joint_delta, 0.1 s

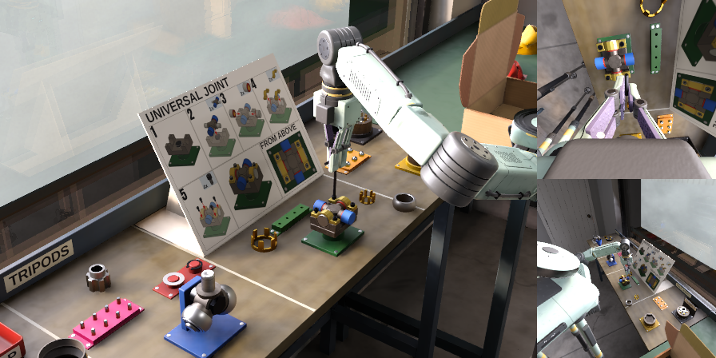R joints -63 110 66 110 -117 -104 -111, 632 21 168, 0 0 -100, 83 -56 0, 4. Torso joints 619. Base. Camera 497 1368 876, 17 -86 -49, -98 -20 0

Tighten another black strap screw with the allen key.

R513479485501517480767496 B500500500
